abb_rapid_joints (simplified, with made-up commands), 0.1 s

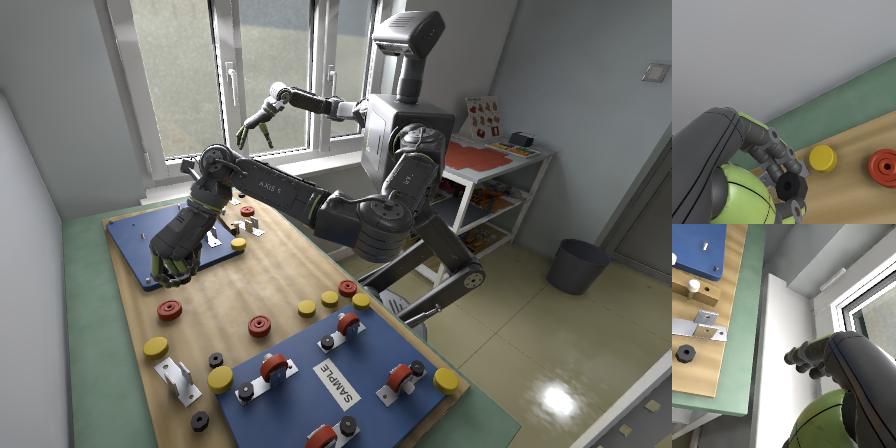R joints 52 72 -41 113 68 -73 26, 480 -336 176, -1 0 -100, 99 16 -1, 96, tips 15 -12 123, 21 106 124, 4 106 125, -13 107 122, -28 104 102. L joints 74 59 -67 93 47 -88 71, 559 409 161, 0 0 -100, -74 -67 0, 18, tips 15 -30 124, 25 -62 126, 6 -63 125, -10 -43 56, -22 -42 51. Torso joints 341. Base. Camera 364 882 565, -16 -84 -52, -99 14 8
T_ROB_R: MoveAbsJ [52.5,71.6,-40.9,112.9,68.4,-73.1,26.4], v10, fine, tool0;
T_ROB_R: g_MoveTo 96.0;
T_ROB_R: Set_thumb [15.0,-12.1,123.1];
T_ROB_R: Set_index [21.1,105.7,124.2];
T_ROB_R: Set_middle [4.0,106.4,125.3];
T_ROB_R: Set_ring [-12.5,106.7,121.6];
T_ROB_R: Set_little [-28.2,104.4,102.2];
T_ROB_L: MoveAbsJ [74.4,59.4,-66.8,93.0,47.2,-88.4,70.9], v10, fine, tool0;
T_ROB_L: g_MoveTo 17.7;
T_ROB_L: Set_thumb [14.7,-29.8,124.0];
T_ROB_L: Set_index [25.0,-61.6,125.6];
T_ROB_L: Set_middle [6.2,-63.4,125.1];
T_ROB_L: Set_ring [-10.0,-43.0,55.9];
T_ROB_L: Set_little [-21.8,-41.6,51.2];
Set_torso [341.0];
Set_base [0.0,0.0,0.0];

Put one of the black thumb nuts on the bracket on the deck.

T_ROB_R: MoveAbsJ [52.6,71.6,-40.8,112.9,68.5,-73.2,26.4], v10, fine, tool0;
T_ROB_R: Set_thumb [14.9,-12.0,123.1];
T_ROB_R: Set_index [21.1,105.6,124.2];
T_ROB_R: Set_ring [-12.6,106.7,121.6];
T_ROB_R: Set_little [-28.2,104.3,102.2];
T_ROB_L: MoveAbsJ [76.8,52.6,-69.5,93.5,45.8,-93.5,77.3], v400, fine, tool0;
T_ROB_L: g_MoveTo 3.0;
T_ROB_L: Set_thumb [17.7,-42.8,121.1];
T_ROB_L: Set_index [23.0,-53.6,123.6];
T_ROB_L: Set_middle [5.2,-57.4,123.1];
T_ROB_L: Set_ring [-10.1,-43.3,55.7];
T_ROB_L: Set_little [-21.1,-40.7,52.0];
Set_torso [340.1];
Set_base [0.0,0.1,0.0];
